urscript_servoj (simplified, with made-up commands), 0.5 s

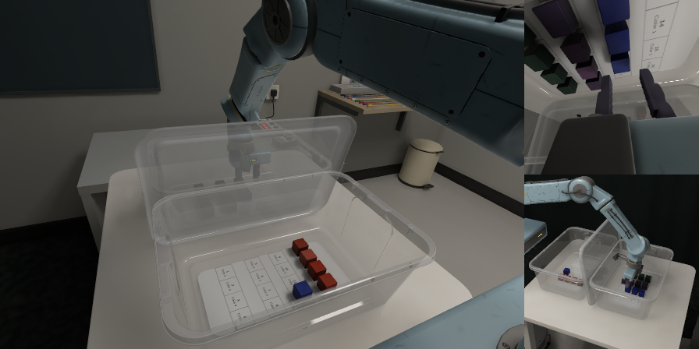R joints -14 72 -14 64 2 61 -19, 685 86 62, -11 0 -99, 0 -100 0, 36. Torso joints 595. Base. Camera 100 298 441, 79 -37 -49, -39 -92 6
servoj([-0.2445, 1.2632, -0.2361, 1.1164, 0.0290, 1.0572, -0.3344])
rq_move(128)
set_torso([0.595])
set_base([0.000, 0.000, 0.0000])

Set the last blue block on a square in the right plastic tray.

servoj([-0.2910, 1.0125, -0.2827, 1.2967, -0.0164, 1.1761, -0.3821])
